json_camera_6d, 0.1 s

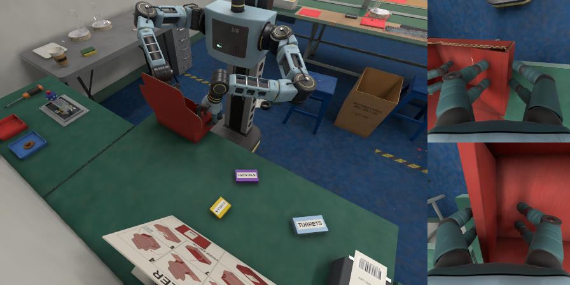R -225 -150 980, -6 59 81, 81 50 -30, 57, tips 19 -37 131, 19 37 131, -19 37 131, -19 -37 131. L -29 -110 886, -23 47 85, 77 63 -14, 36, tips 19 28 131, 19 -24 130, -19 -24 130, -19 27 130. Base. Camera 1489, -1 -63 -78
{"right": {"position": [-0.225, -0.150, 0.980], "rotation": [0.583, -0.635, 0.507, 0.810, 0.503, -0.302], "gripper": 0.057, "thumb": [0.019, -0.037, 0.131], "index": [0.019, 0.037, 0.131], "middle": [-0.019, 0.037, 0.131], "ring": [-0.019, -0.037, 0.131]}, "left": {"position": [-0.029, -0.110, 0.886], "rotation": [0.599, -0.620, 0.507, 0.766, 0.628, -0.138], "gripper": 0.036, "thumb": [0.019, 0.028, 0.131], "index": [0.019, -0.024, 0.130], "middle": [-0.019, -0.024, 0.130], "ring": [-0.019, 0.027, 0.130]}, "base": [0.000, 0.000, 0.000]}

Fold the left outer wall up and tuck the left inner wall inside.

{"right": {"position": [-0.226, -0.145, 0.988], "rotation": [0.585, -0.634, 0.506, 0.807, 0.518, -0.284], "gripper": 0.063, "thumb": [0.019, -0.037, 0.131], "index": [0.019, 0.042, 0.131], "middle": [-0.019, 0.043, 0.132], "ring": [-0.019, -0.037, 0.131]}, "left": {"position": [-0.032, -0.104, 0.893], "rotation": [0.598, -0.596, 0.536, 0.788, 0.557, -0.262], "gripper": 0.055, "thumb": [0.019, 0.031, 0.132], "index": [0.019, -0.042, 0.132], "middle": [-0.019, -0.041, 0.132], "ring": [-0.019, 0.033, 0.132]}, "base": [0.000, 0.000, 0.000]}
